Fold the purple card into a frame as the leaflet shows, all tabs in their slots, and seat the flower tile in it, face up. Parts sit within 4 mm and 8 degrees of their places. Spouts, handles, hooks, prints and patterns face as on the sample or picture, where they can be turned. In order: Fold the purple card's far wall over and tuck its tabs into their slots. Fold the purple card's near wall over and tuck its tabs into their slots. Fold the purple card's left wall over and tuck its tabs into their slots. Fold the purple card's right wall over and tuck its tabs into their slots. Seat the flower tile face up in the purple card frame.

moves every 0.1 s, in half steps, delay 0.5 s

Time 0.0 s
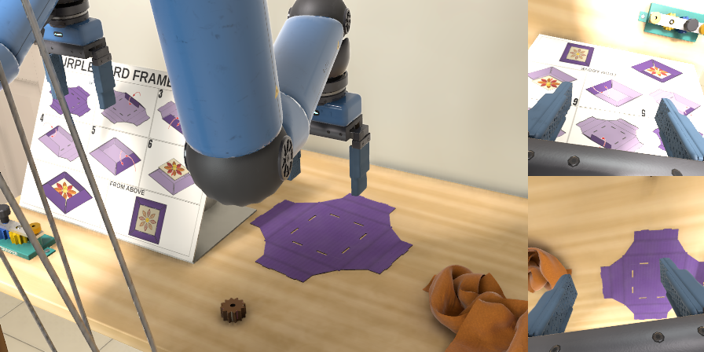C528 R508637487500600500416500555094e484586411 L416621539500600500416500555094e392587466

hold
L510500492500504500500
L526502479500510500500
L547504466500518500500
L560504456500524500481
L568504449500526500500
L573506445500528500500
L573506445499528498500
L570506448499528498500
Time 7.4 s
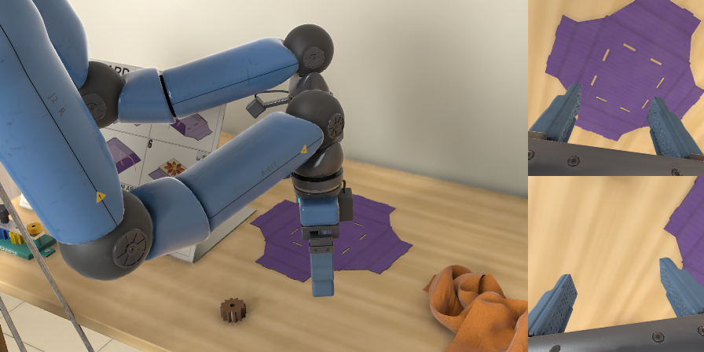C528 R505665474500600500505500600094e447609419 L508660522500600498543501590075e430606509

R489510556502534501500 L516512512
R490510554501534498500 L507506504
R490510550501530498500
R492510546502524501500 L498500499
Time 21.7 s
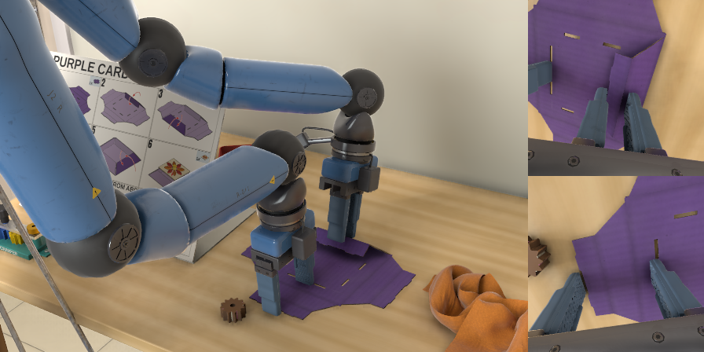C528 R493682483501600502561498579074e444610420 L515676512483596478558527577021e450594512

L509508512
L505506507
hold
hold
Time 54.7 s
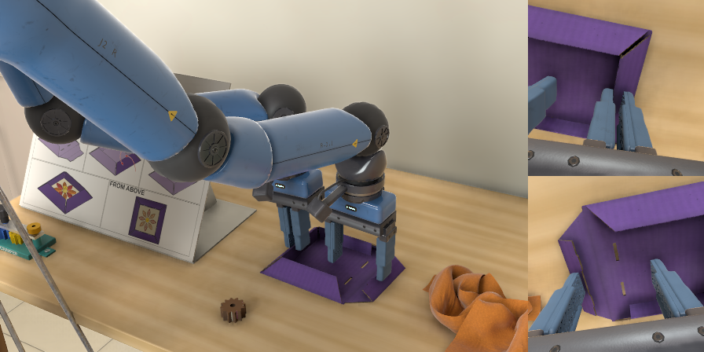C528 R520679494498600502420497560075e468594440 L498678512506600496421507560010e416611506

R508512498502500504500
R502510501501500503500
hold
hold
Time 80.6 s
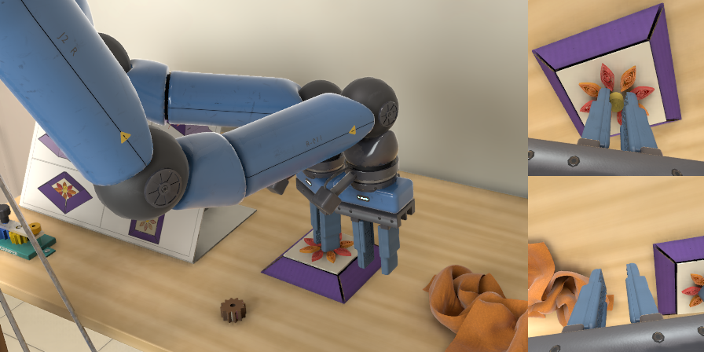C528 R524661469505600497421506560025e458595423 L509674504501600500459500591016e431595503

L500510500
L500506500
hold
hold
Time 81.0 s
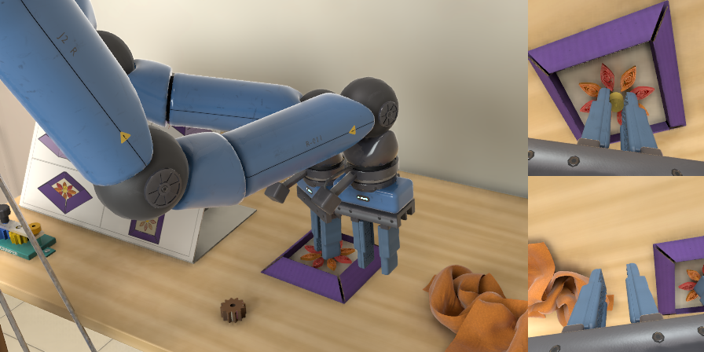C528 R524661469505600497421506560025e458595423 L509678504501600500459500591016e432594503

L500502500500500500515
hold
hold
hold
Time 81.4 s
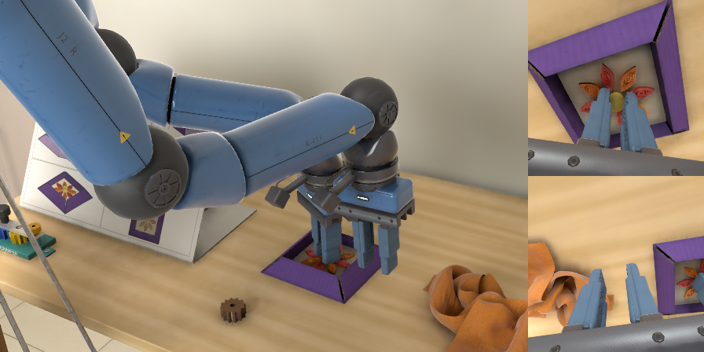C528 R524661469505600497421506560025e458595423 L509680504501600500459500591016e433594503

L500500500
hold
L498486499
L498466499
L490446501
L474432508
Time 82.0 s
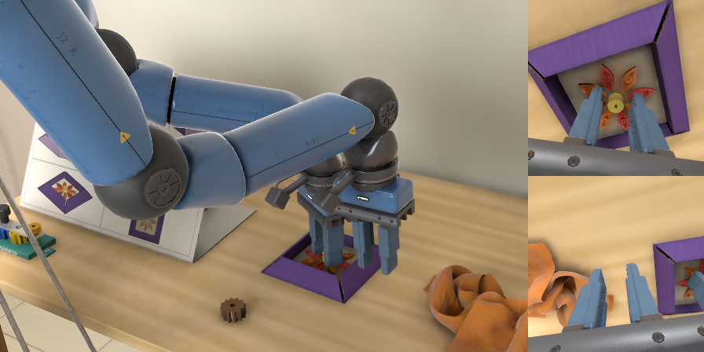C528 R524661469505600497421506560025e458595423 L509680504501600500459500591031e434594503

L454436515
L432456523
L423476525
L429490524
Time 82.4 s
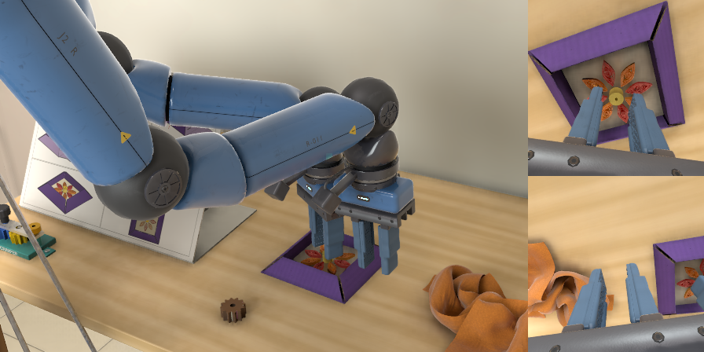C528 R524661469505600497421506560025e458595423 L509675504501600500459500591031e432595503

L442498517
R500500500 L455500514
L472500509
hold
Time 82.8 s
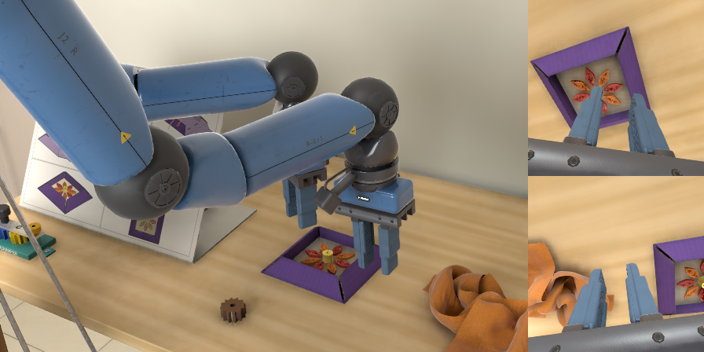C528 R524661469505600497421506560025e458595423 L497663508501600500459501591031e419599504

hold
L500500500
hold
hold
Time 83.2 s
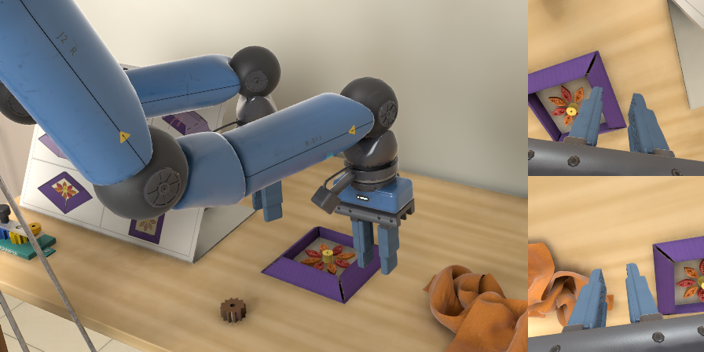C528 R524661469505600497421506560025e458595423 L486662511501600500459501591031e406602504

hold
hold
hold
hold
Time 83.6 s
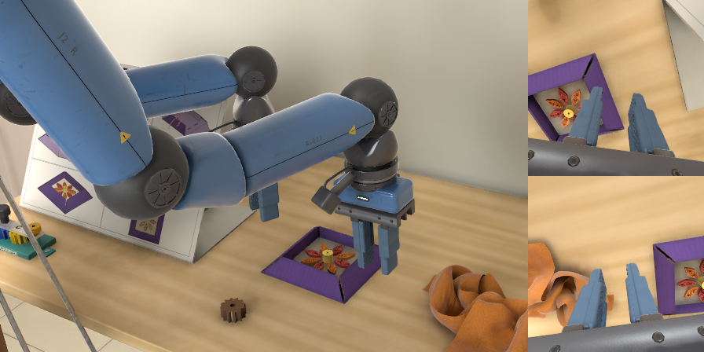C528 R524661469505600497421506560025e458595423 L485662511501600500459500591031e405602504

hold
hold
hold
hold
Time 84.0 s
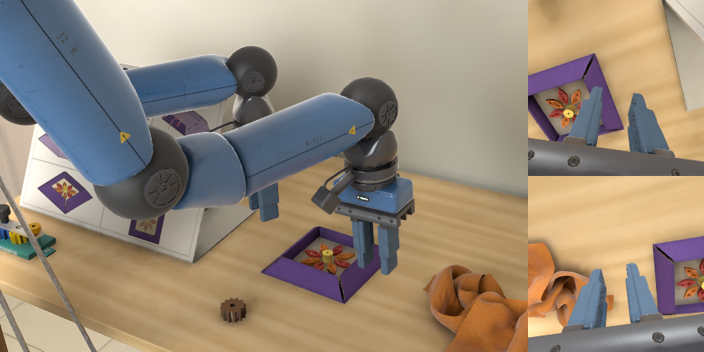C528 R524661469505600497421506560025e458595423 L485662511501600500459500591031e405602504

done
